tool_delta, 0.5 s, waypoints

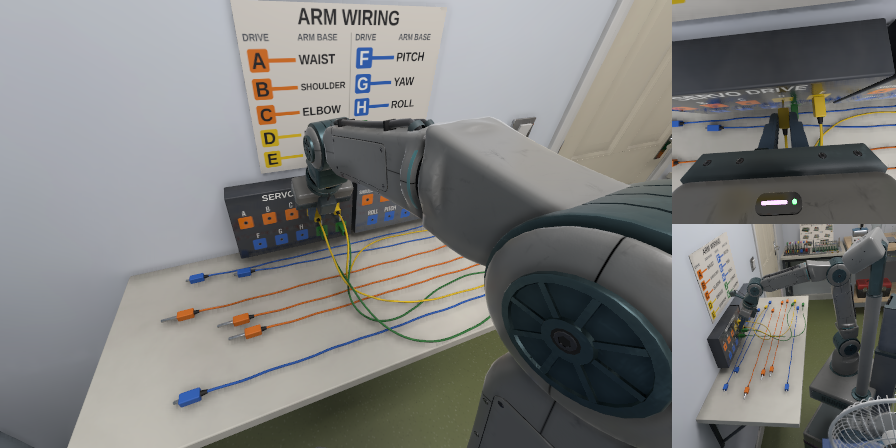R -44 329 503, -17 87 47, 94 0 34, 15. Base. Head 6 36. Camera 464, 0 58 81, 100 0 0

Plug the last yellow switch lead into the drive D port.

R520500510500500500485 B500500500
